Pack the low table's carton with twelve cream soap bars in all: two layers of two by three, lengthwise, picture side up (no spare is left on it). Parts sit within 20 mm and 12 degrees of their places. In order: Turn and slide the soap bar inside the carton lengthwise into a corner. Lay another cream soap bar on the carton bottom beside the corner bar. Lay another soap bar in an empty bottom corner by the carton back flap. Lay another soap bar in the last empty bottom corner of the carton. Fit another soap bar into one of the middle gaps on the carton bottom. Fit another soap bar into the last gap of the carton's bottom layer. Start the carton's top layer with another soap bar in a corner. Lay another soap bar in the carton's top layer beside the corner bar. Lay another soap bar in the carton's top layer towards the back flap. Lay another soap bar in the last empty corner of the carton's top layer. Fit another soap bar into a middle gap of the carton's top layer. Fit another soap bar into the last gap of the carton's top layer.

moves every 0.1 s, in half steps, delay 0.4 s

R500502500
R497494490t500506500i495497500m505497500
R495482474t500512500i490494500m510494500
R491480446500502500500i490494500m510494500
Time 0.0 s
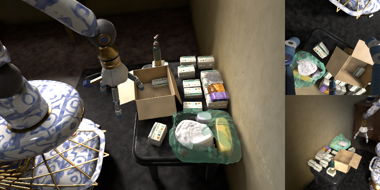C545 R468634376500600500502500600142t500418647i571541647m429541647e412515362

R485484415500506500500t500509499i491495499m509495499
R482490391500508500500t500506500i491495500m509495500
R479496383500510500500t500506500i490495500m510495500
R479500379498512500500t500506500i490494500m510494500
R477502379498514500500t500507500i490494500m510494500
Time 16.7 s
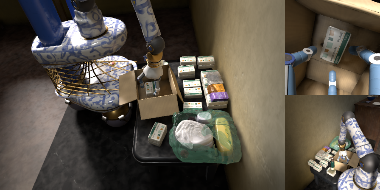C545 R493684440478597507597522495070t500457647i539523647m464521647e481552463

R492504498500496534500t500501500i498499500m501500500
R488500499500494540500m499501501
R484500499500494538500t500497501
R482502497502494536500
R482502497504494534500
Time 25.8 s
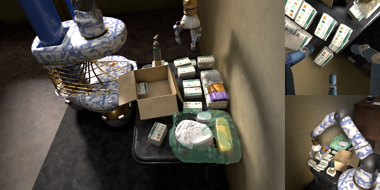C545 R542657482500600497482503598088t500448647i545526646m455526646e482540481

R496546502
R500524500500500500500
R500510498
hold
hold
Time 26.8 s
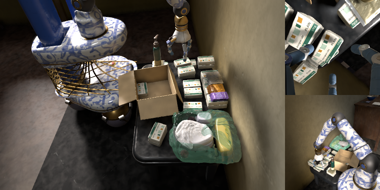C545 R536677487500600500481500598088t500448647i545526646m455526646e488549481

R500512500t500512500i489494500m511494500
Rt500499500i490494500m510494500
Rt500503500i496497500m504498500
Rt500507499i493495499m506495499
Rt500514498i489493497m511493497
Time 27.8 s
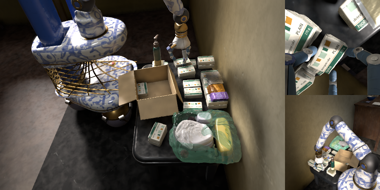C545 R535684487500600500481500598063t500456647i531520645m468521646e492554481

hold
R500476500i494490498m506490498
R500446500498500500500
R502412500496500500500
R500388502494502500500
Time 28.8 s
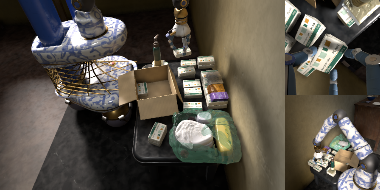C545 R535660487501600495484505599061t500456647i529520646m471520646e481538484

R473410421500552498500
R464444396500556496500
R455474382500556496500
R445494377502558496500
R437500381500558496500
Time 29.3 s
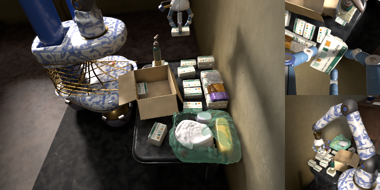C545 R532629477501600492523507597060t500456647i528521646m472521646e463523488

R427502388500558496500
R420504394500558496500
R414516403500556498500
R415534411500554498500
R428570430498552496500
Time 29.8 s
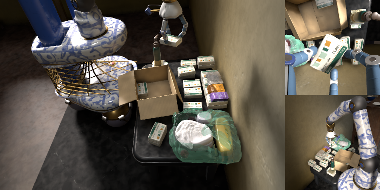C545 R516625446501600493570504571060t500456647i528521646m472521646e454520482

R447600451498550496500
R470612472500544498500
R487608487500536498500
R496584496498526498500
R498554500498516500500
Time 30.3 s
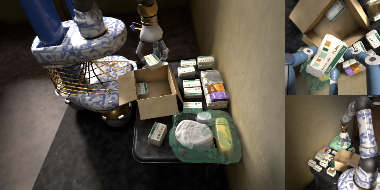C545 R497639425501600492596501529060t500456647i528521646m472521646e454523473

R500526502
R502510502
Ri493491497m507491497
hold
R500504500
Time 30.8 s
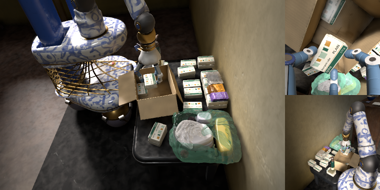C545 R495658423500600492600500508060t500456647i528521646m472521646e462532466

R498528498
R498556494498500500500
R495582490496498498500
R495596488496498498500
R493592490496498500500
R494576494
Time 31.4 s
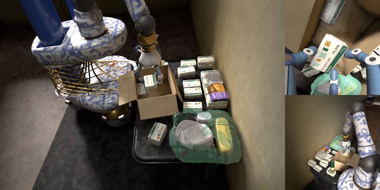C545 R495662423500600492600500508060t500456647i528520645m472520645e465535463

R496552498
R498536500t500511498i495493498m505493498
R498518500498500498500t500504500i498498500m502497500
R500506500496500498500t500499500i501500500m499500500
R500500502494500500500t500499500i501501500m499501500
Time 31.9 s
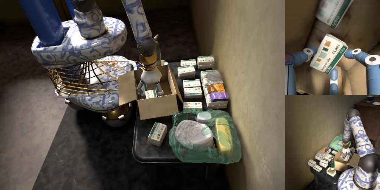C545 R494684421501599489600500510060t500456647i528520645m472520645e473549455

R500500502494500500500t500499500i502501500m498501500
R500500502494500500500t500498500i502501500m498501500
R500502500496500502500t500495500i507503500m493503500
R502504500497502512500i511503501m490503501
R506506500496504526500t500504500i502497501m498497501
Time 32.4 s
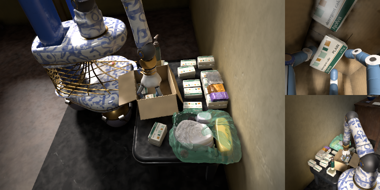C545 R494687421501599486600500510063t500454647i529522646m471521646e475551456

R510506501492506539500t500511500
R508504502491508545500t500502500i496496500m503496500
R504502504493510546500t500506499i490493498m510494498
R498500502493508546500t500509498i485491496m515491496
R494500500494508542500t500512498i485491496m515491496
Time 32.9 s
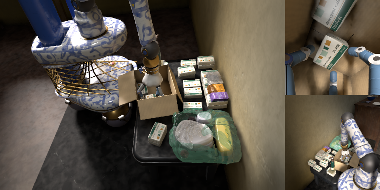C545 R494687421488598482599513508073t500452647i537522647m464522647e486556467

R490500501494508538500t500502500i505502501m495502501
R486502501494506534500
R486502499494506532500i512506503m488506503
R486504499496506528500m491505502
R486506499497504524500i502501500m494503501
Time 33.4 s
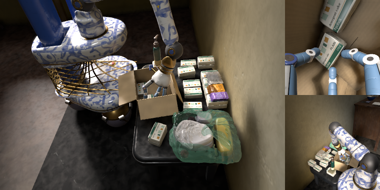C545 R493686421450584479586551498040t500466645i521513644m479513643e499572478

R488506499499504518500m495503501
R492504498499502514500m497502501
R494504498500502508500
hold
R498504500m501501500
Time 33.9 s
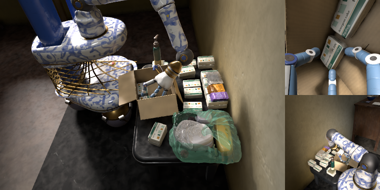C545 R488686421429568479570571492061t500462646i533519646m466519646e502585479

Ri501498501m501500500
R498500500m502500500
R496482504502500496500
R497456510505500486500i501497501m503500500
R495430512510500463500i500496500m502499499e468366506
R494414504517500441500t500496501i503500500m498501500e431322488
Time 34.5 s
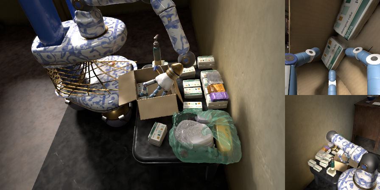C545 R488686420427565480567573491063t500462646i533521646m464520647e502586479

R497416478520502427500t500491501i507505500m492503500
R503432448520504423500t500486500i511508499m488506500
R507456421519510421500i509507500
R508476403518516425500
R513488385513524441500t500498500
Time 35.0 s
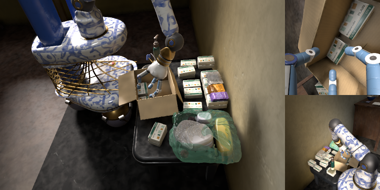C545 R488669421458590488591542498066t500458647i536519647m464521647e488552476

R519498377510530461500
R521512373509532479500
R521526375508532492500
R520550393504530498500
R515568419502526500500
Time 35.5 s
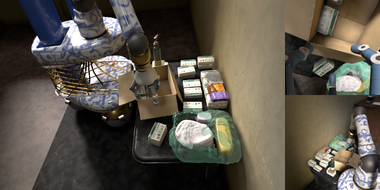C545 R492662396512599502598489483088t500448646i545526647m455526647e459544448

R509566453502518500500
R505552482500510500500
R502530496
R502514500500502500500
hold
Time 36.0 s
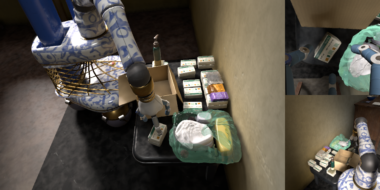C545 R497673372515599503591488460088t500448647i545526647m455526647e461570434

hold
R500524500498502498500
R502544500498502496500
R502546500
R500534498t500503500i498499500m503499500
